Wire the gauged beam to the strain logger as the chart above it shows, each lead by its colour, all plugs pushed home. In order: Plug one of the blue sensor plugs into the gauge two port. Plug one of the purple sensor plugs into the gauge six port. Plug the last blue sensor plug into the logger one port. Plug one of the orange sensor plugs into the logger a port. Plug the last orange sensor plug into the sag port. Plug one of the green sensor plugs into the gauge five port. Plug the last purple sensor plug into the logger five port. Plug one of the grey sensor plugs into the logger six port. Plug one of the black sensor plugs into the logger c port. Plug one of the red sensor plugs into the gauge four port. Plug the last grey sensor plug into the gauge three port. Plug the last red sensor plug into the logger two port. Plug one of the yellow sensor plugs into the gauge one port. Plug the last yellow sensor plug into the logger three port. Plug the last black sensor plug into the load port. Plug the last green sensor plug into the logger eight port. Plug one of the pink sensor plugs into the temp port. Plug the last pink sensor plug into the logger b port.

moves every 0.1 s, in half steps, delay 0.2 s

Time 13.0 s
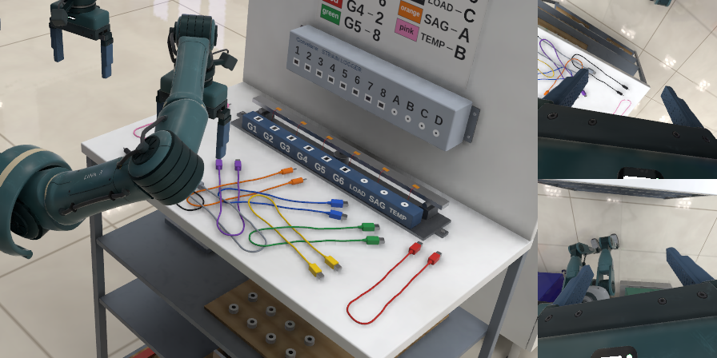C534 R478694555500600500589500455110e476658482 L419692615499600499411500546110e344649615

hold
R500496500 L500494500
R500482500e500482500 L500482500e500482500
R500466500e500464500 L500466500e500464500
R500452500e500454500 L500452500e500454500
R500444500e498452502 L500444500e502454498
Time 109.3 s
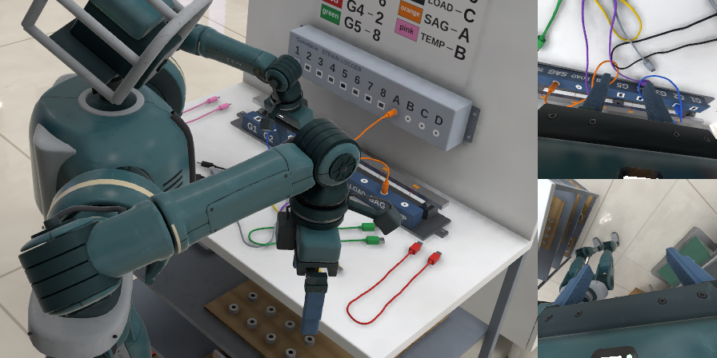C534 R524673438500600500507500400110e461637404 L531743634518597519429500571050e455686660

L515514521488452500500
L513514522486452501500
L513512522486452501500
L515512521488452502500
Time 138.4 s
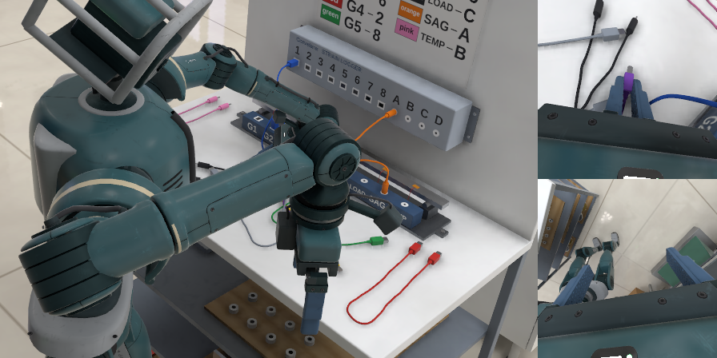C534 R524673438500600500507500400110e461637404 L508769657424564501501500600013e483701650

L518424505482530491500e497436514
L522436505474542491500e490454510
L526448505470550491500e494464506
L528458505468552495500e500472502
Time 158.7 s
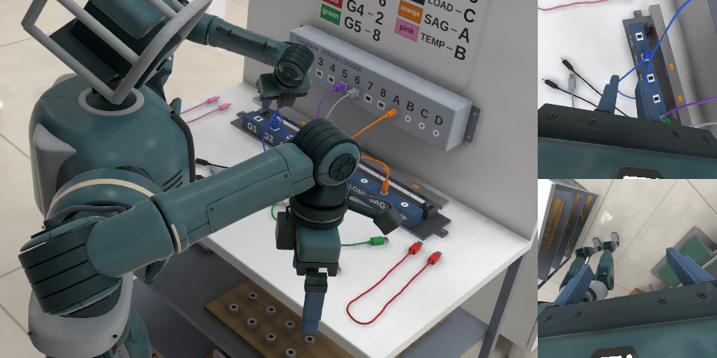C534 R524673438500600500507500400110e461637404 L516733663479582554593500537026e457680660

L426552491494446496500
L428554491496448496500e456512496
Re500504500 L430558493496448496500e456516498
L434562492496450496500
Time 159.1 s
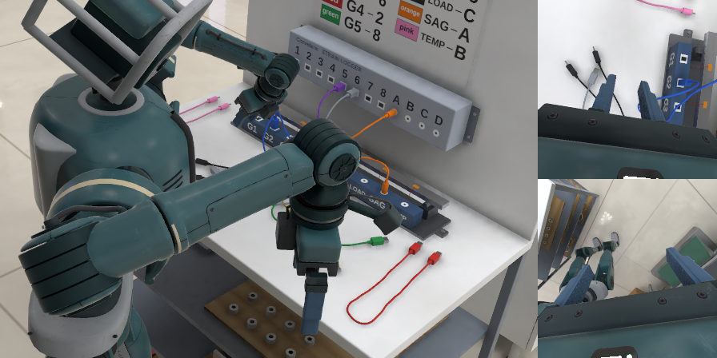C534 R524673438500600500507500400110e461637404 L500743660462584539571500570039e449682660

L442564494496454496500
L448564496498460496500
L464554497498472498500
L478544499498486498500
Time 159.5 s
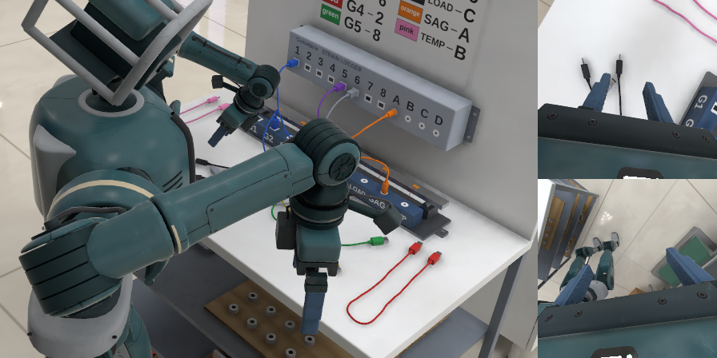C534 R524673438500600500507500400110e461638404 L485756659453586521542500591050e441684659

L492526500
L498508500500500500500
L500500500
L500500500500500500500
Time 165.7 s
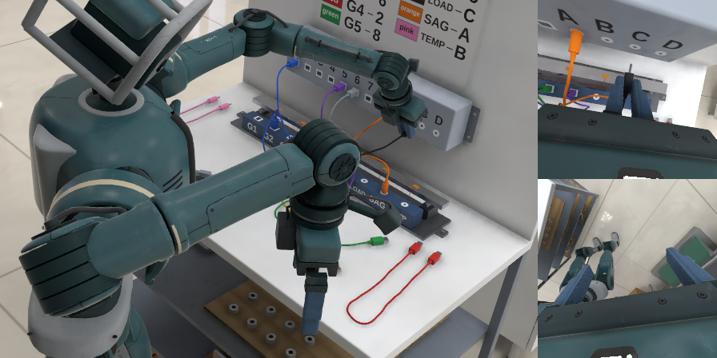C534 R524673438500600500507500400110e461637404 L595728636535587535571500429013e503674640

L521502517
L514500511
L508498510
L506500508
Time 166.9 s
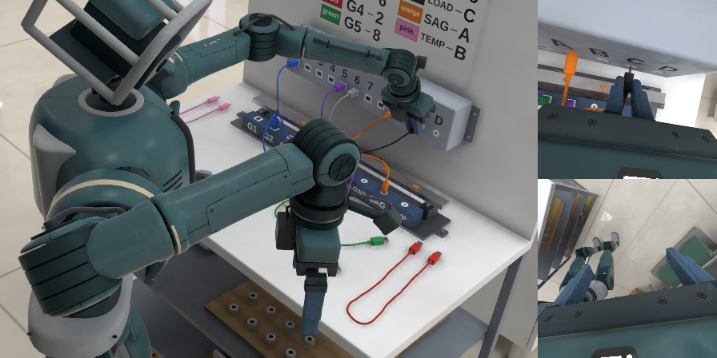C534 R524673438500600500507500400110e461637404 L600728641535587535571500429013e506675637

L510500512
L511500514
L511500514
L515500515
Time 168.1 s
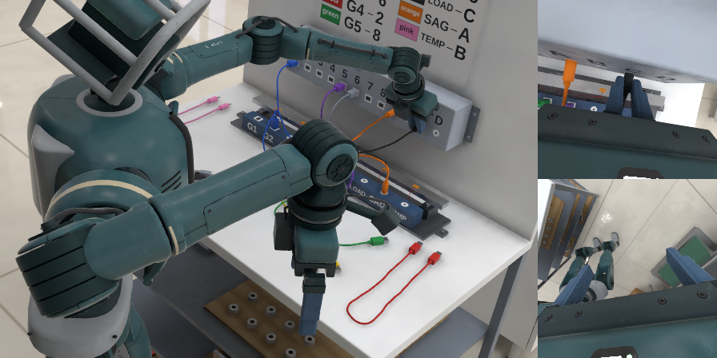C534 R524673438500600500507500400110e461637404 L602728642534588535571500430013e509676634

L498504496
L496498496
hold
hold
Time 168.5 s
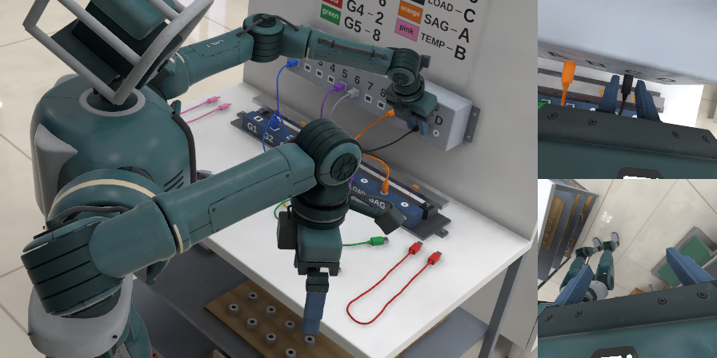C534 R525673439500600500507500400110e461638404 L602728643535587535571500430025e508675635

hold
hold
hold
L492484492
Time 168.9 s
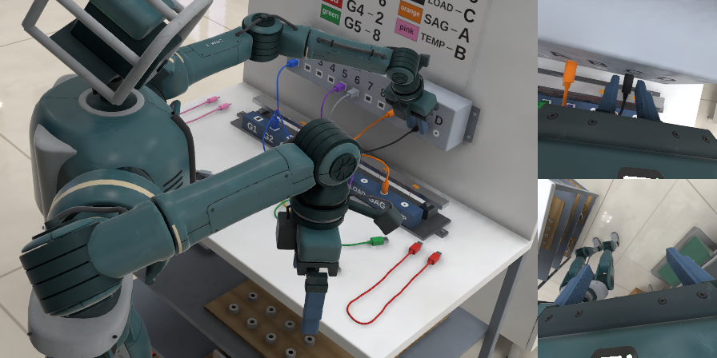C534 R524673438500600500507500400110e461637404 L602728643535587535571500430025e508675635

L485466485500498500500
L477450477498490502500
L473450471494480506500
L473464467486464509500
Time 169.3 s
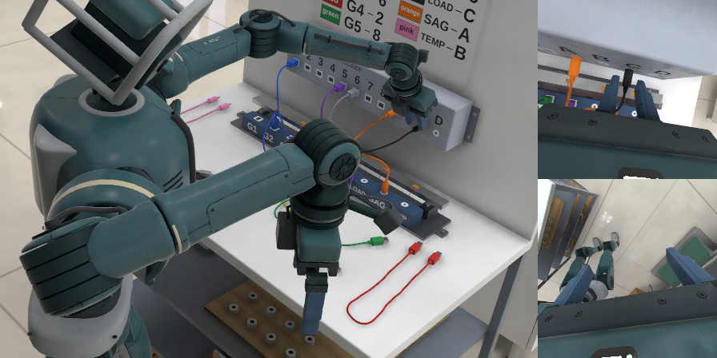C534 R524673438500600500507500400110e461637404 L600723641535587536572500431025e507673636

L475482465482452511500
L477494463480446513500
L479500461478444511500
L481504461476444507500
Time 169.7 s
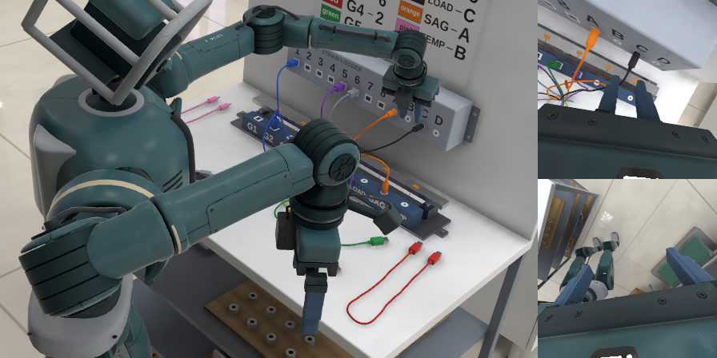C534 R524673438500600500507500400110e461637404 L594716634519592535589499454025e509669633

L483506461476446505500e519498475
L485510463478446503500
L487510462478444501500
L489514460476444499500
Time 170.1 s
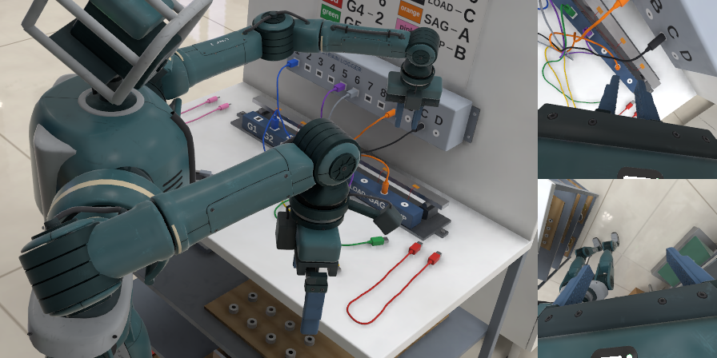C534 R524673438500600500507500400110e461637404 L590717625502597523600499493025e514669626

L491514462476446497500
L491516464478446493500
L493516462480446491500
L495518462480444489500e479508529
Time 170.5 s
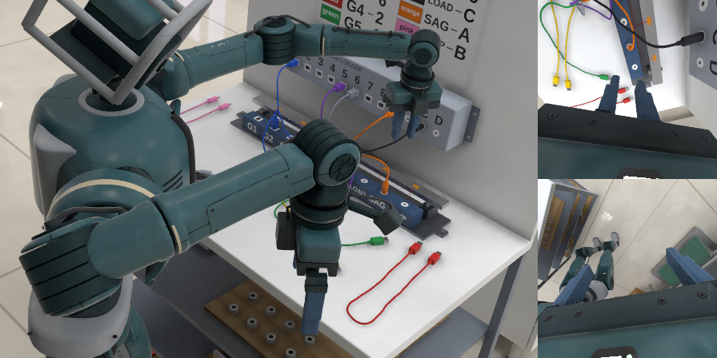C534 R524673438500600500507500400110e461637404 L588720617498600507594500533025e515672626

L497518462479444487500e473508533
L499518464481444485500
L499520466483444483500
L501522466485446483500
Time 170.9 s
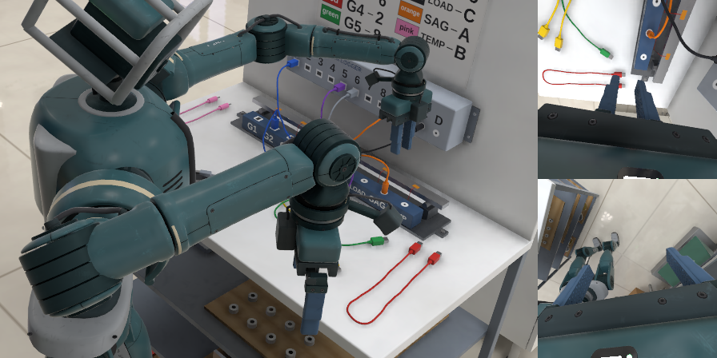C534 R524673438500600500507500400110e461638404 L587724609507600494573499568025e511674632

L501524466485446481500
L505524466487444478500
L505524468489444478500
L507526468493446478500
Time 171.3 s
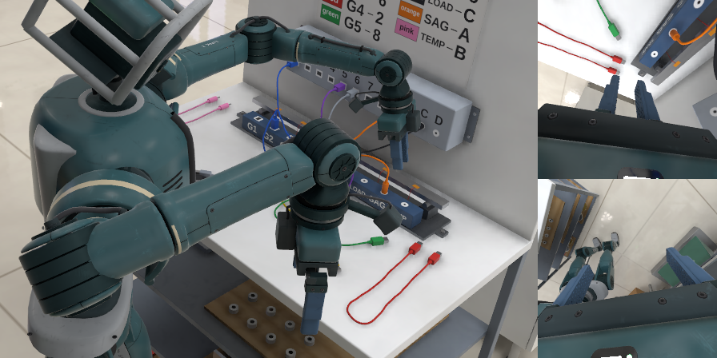C534 R524673438500600500507500400110e461638404 L587729602524597490541499591025e505678638

L509530470495444478500
L509530470497444478500e512504490
L509532472499446478500
L513532474501446478500
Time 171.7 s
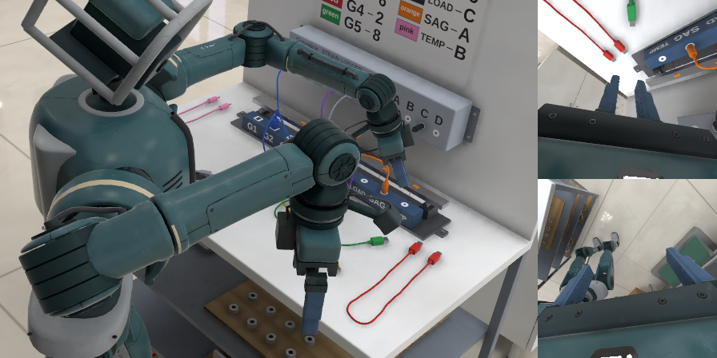C534 R524673438500600500507500400110e461637404 L588735595541591500501499600025e504681640

L513538475503444478525
L513538477507444478500
L513542481509444480500
L515546485511444482500
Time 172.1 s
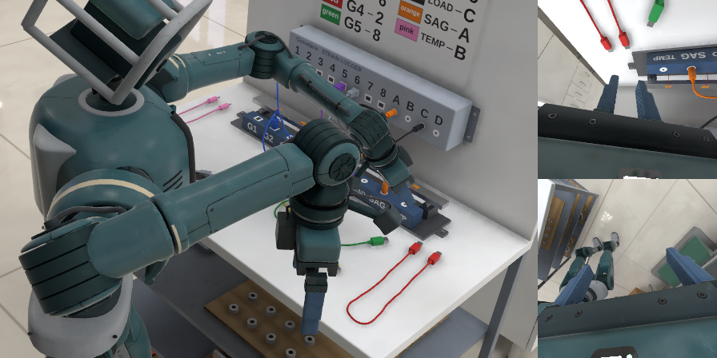C534 R524673438500600500507500400110e461637404 L591742590551583522462500592031e509684634

L518552489511446484500e545536416
L522562495510460488500e533538425
L526568499506476492500e522536439
L524564503504490496500e510534458
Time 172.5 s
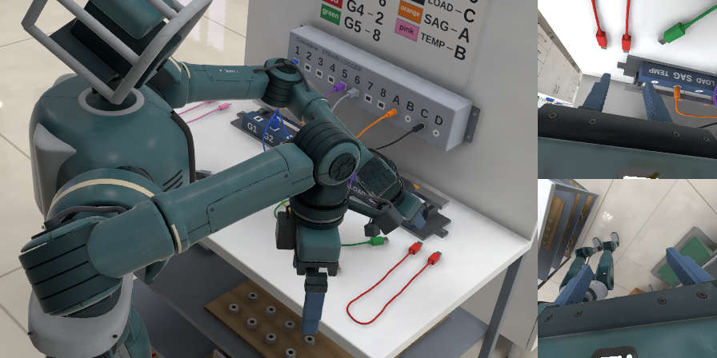C534 R524673438500600500507500400110e461637404 L594752587548573548429500571050e519691618

L518548503
L510526504500500500500
hold
hold
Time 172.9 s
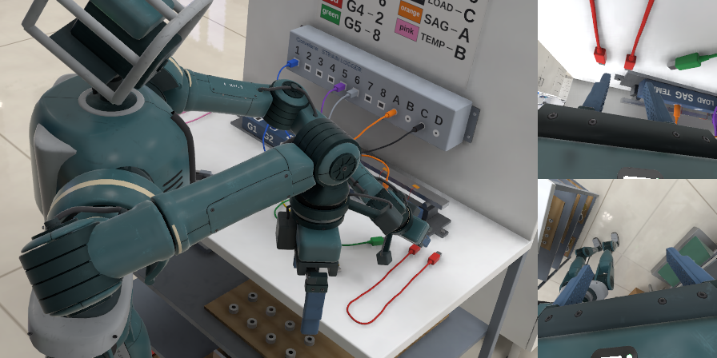C534 R524673438500600500507500400110e461637404 L599764587546571554424500565050e522698608

L500500500
L502502502500500500476
L506512508500498500500
L509524514500496500500
L506530512
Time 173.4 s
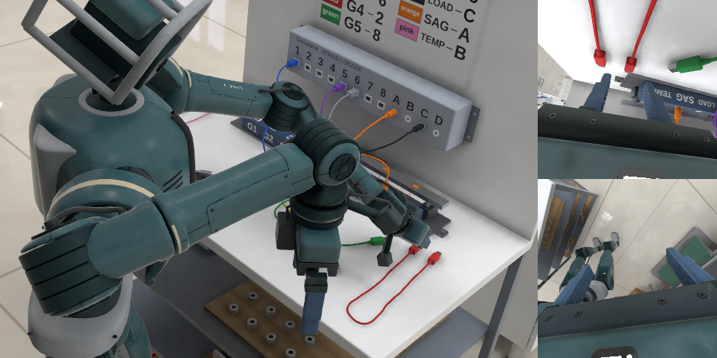C534 R524673438500600500507500400110e461637404 L599764588546571554424500565044e522699607

L504528504
L502522500
L500518500
L500514500
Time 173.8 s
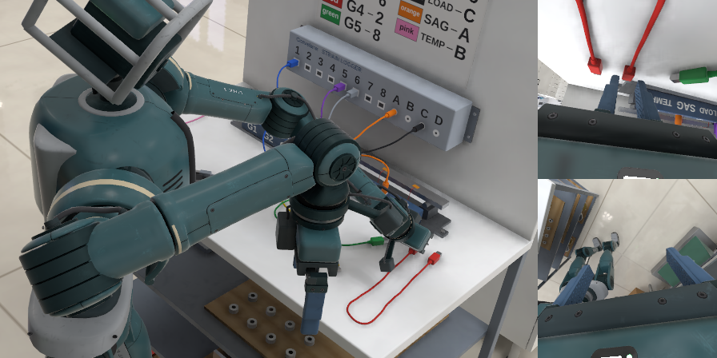C534 R524673438500600500507500400110e461637404 L600770590545571554423500564026e522702605

L500510500
hold
hold
L498500498
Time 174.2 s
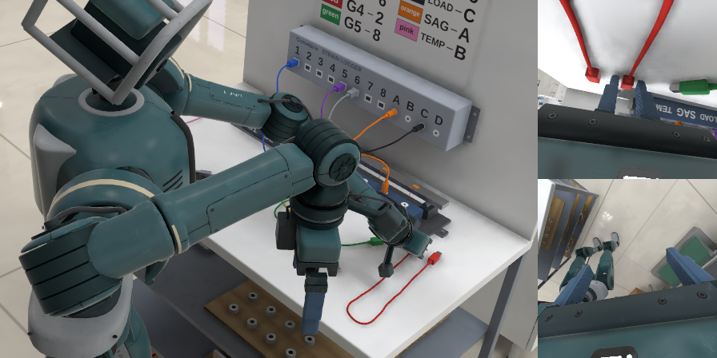C534 R524673438500600500507500400110e461637404 L600773590545571555423500564026e522704604

L498500496498500502474
L498500498
hold
hold
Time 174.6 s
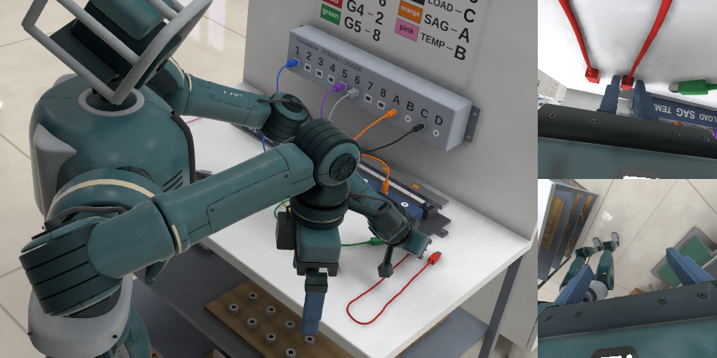C534 R524673438500600500507500400110e461637404 L600773589545571554423500564018e522704604

L500496500
L500480500
L500456500
L494430500e503460526
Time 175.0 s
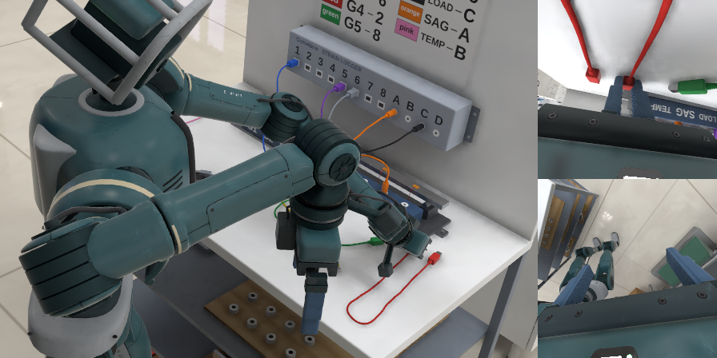C534 R524673438500600500507500400110e461637404 L600772589545571554423500564015e522704604

L482412499500498500500e501452532
L464406499492490504500e495448540
L446406500484480511500e493450538
L434414506477472517500
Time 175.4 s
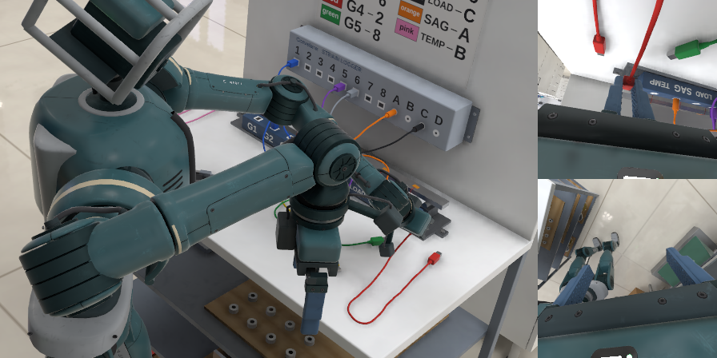C534 R524673438500600500507500400110e461637404 L597757589544572554422500563015e522697610

L428426515471468519500
L425442529467466519500
L425454541465464517500
L428466551463462515500
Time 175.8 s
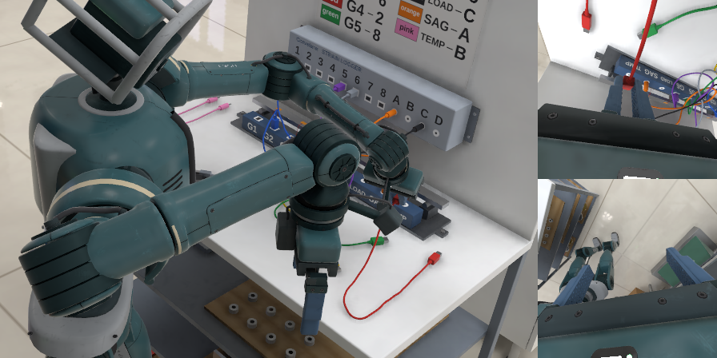C534 R524673438500600500507500400110e461637404 L584740591525585546411501546015e519688619

L430476553462462513500e443494572
L432482555460462509500
L436486556458460508500
L438490558458460506500
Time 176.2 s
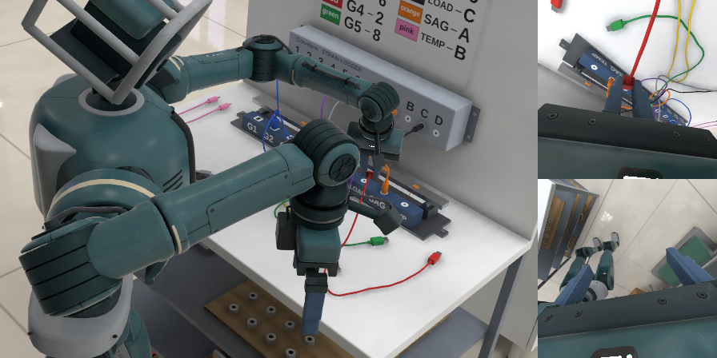C534 R524673438500600500507500400110e461637404 L569733601507596526402501521015e509686634

L442494560458462502500
L444496562460464497500
L446500564460464495500
L450504566460464493500
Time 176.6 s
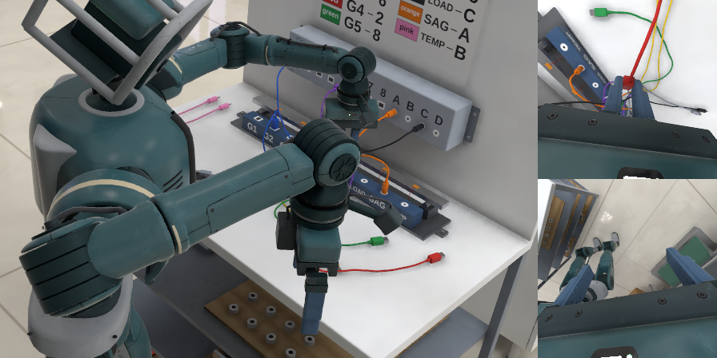C534 R524673438500600500507500400110e461637404 L556731613501600497400501492015e492687648

L454508568462464491500
L457512572464464487500
L459516574465466485500
L463522575465466483500
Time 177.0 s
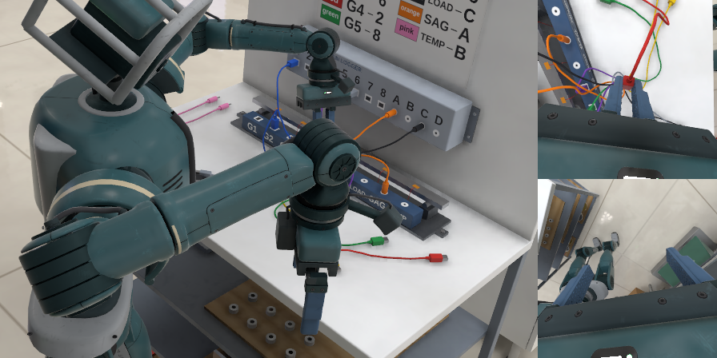C534 R524673438500600500507500400110e461637404 L546732627511595470406500466015e469686658

L467528579467466481500
L471532585471468481500
L473536587473470481500
L481544583479476483500
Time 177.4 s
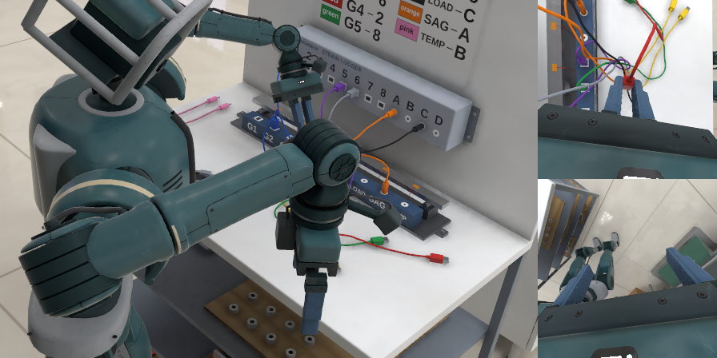C534 R524673438500600500507500400110e461637404 L538737644533582454418500443015e448679660

L493548574485482487500
L506548552492490492500
L515540529
L512524512500498500500
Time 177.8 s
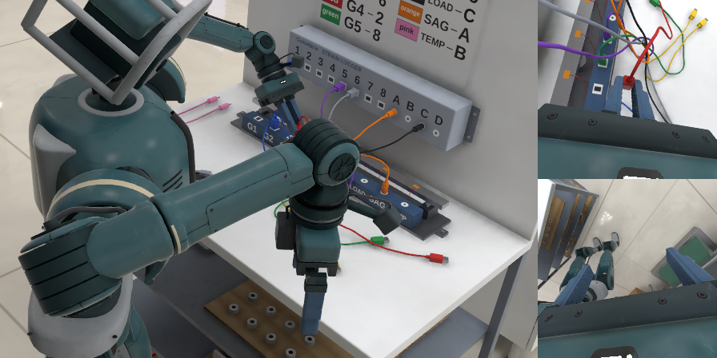C534 R524673438500600500507500400110e461637404 L535747661549571450429500430015e444678660

hold
hold
hold
hold
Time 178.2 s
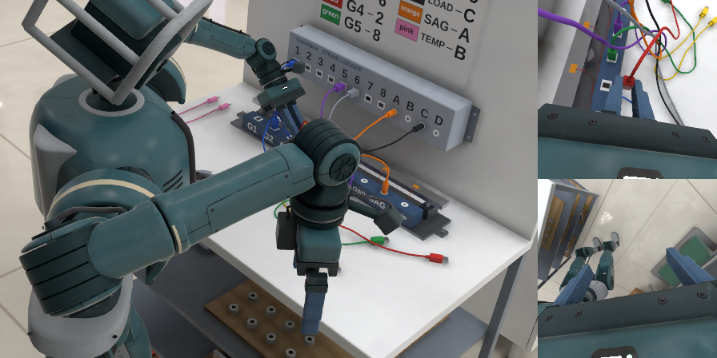C534 R524673438500600500507500400110e461637404 L537751664550571450430500429015e448681660

L508502506
L519504513
L525508521502500502500
L525512523502500504500
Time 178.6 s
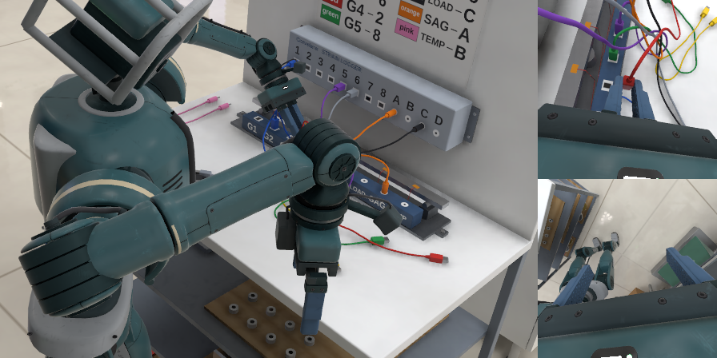C534 R524673438500600500507500400110e461637404 L538751664550571450430500429015e448681660

L519516519
L513516514
L506516508502500500500
L502516502
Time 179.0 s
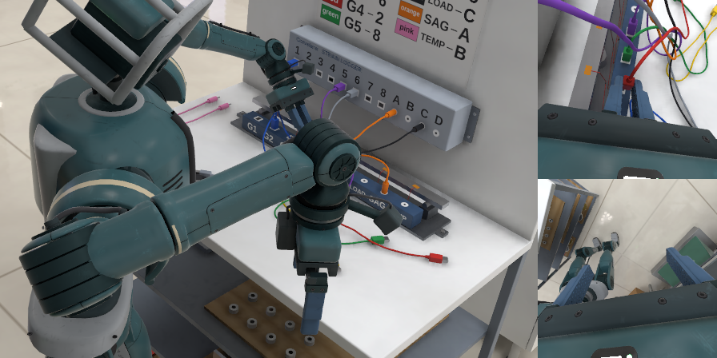C534 R524673438500600500507500400110e461637404 L543754669549572451429499429015e455685660

L500514500
L500510500
L500510500
L500510500
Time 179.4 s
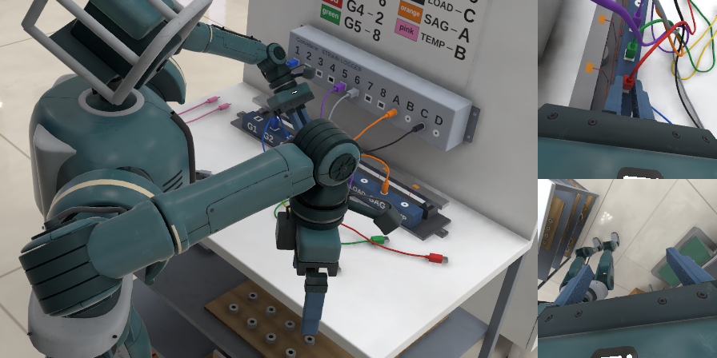C534 R524673438500600500507500400110e461637404 L543757669549572451429500429015e457687660

hold
hold
L498512500
L498516500
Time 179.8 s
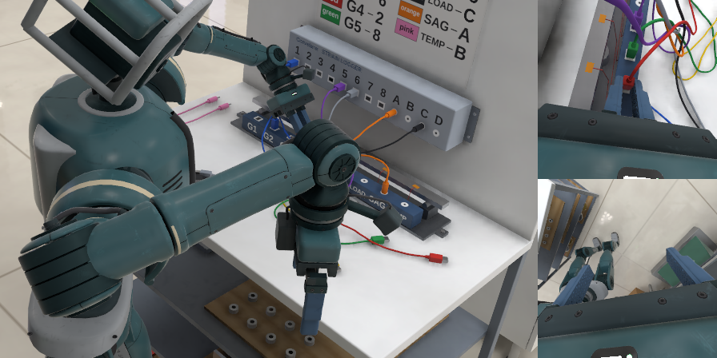C534 R524673438500600500507500400110e461637404 L544757669550572451429500429015e457687659

L498520500
L498520500
L498524500
L498526500
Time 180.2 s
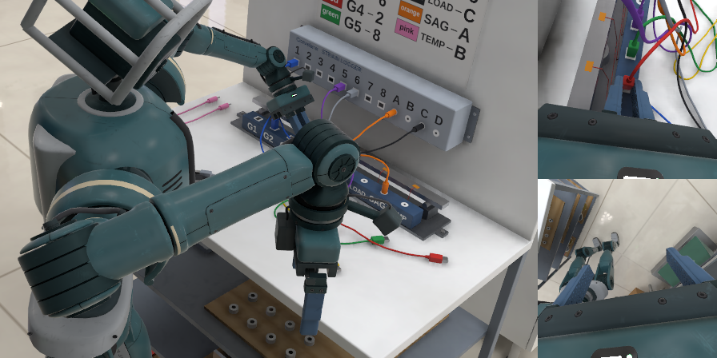C534 R524673438500600500507500400110e461637404 L543759669550571451430501429015e458688659

L500524500
hold
hold
hold
